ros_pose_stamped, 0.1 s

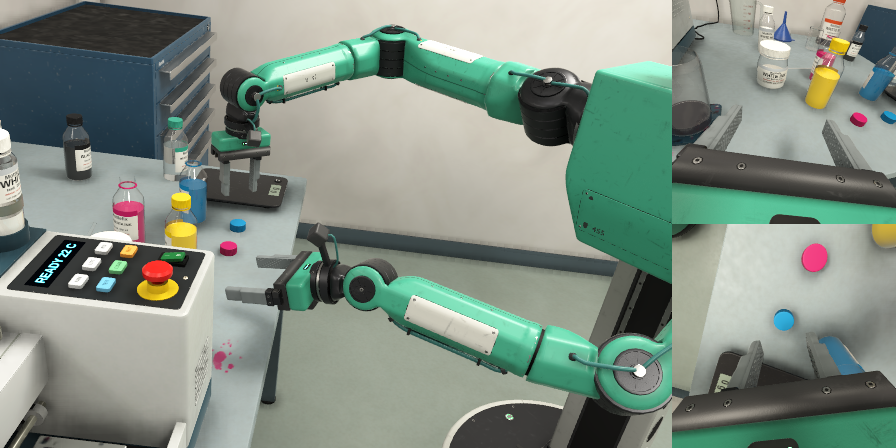R 442 -697 100, -1 0 -100, 99 -17 -1, 52. L 615 -414 93, 45 -86 -26, -89 -46 1, 97. Camera 1129 266 650, -64 -62 -46, -73 67 11
right_pose: {position: {x: 0.4416, y: -0.6965, z: 0.0997}, orientation: {x: -0.765, y: -0.644, z: 0.003, w: 0.000}}
right_gripper: {position: 0.0515}
left_pose: {position: {x: 0.6149, y: -0.4142, z: 0.0929}, orientation: {x: 0.680, y: -0.408, z: 0.520, w: 0.319}}
left_gripper: {position: 0.0965}

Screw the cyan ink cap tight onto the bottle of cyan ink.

right_pose: {position: {x: 0.4410, y: -0.6972, z: 0.0991}, orientation: {x: -0.761, y: -0.649, z: 0.004, w: 0.001}}
left_pose: {position: {x: 0.6149, y: -0.4142, z: 0.0928}, orientation: {x: 0.679, y: -0.408, z: 0.520, w: 0.319}}
left_gripper: {position: 0.0971}
